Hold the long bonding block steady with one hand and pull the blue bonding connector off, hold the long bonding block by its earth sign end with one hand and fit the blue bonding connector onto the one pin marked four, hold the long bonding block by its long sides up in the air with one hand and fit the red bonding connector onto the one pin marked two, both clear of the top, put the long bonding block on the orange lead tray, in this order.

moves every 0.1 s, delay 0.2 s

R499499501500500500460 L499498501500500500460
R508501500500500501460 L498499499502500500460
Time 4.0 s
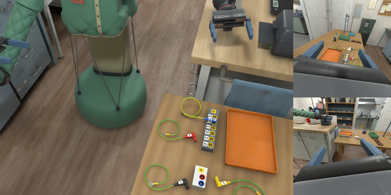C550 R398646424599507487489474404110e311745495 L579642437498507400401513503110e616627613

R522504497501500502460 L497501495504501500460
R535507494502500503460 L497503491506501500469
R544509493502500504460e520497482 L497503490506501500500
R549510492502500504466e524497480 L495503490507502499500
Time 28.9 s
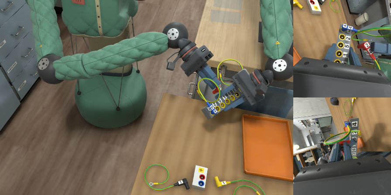C550 R564661396560545433467589530011e412677443 L567677394426566485445453569040e590569508

R499509481505496496500e496491497
R493504489503493496500e489504498
R492501496502493497500
R494500499502495498500
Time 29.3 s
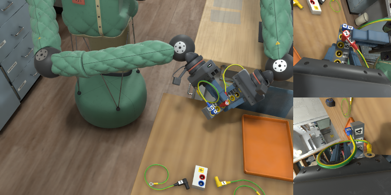C550 R566666387564546439471589536011e409671441 L567677394426566485445453569040e590569508

R496500499
hold
hold
R499498502
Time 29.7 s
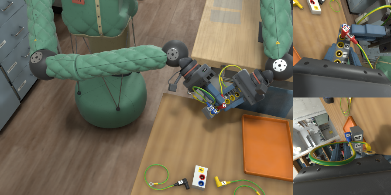C550 R564666386568546443471588536011e407672440 L567677394426566485444453569040e591569508

hold
hold
hold
hold
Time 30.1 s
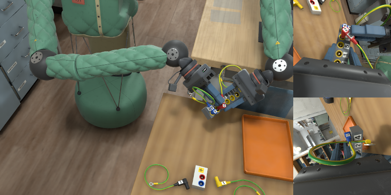C550 R564666386568546443471588536011e407672440 L567677394426566485444453569040e590569508

hold
hold
hold
hold
hold
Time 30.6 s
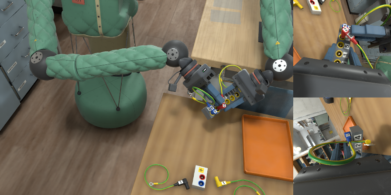C550 R564666386568546443471588536011e407672440 L567677394426566485444453569040e590569508

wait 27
R499499501500500499500
R499500501
R498502502500500499500
R497503503
R497504504
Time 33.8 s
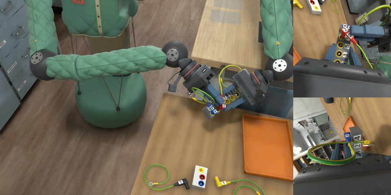C550 R564667386568546443471589537011e406674441 L567677394426566485444453569040e590569508

R497505504
R497505504
R497505504
R497505504
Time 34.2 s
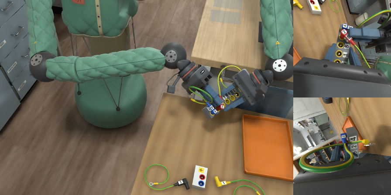C550 R563670387568545443472589536011e405676441 L567677394426566485444453569040e590569507

R497504503
R499500502
R500497500
R500496500
